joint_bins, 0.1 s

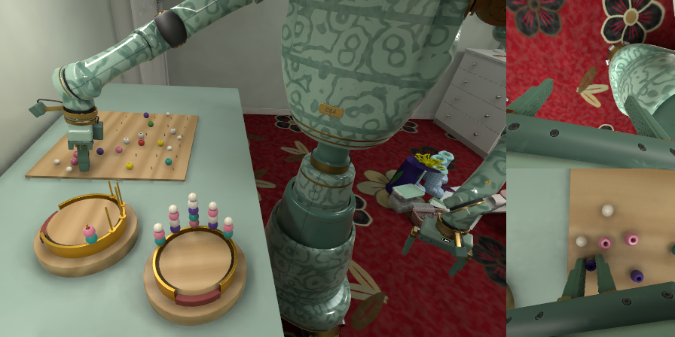R joints 41 49 -44 63 78 -83 67, 500 -488 843, 13 -10 -99, -59 -80 0, 17. L joints -36 35 -15 96 35 -57 37, 88 354 655, -1 1 -100, 0 -100 -1, 110. Torso joints 411. Base. Camera 803 160 1282, -72 -39 -57, -53 85 8

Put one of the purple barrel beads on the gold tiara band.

129 131 128 134 131 123 133 0 128 128 128 128 128 128 128 255 128 128 128 128
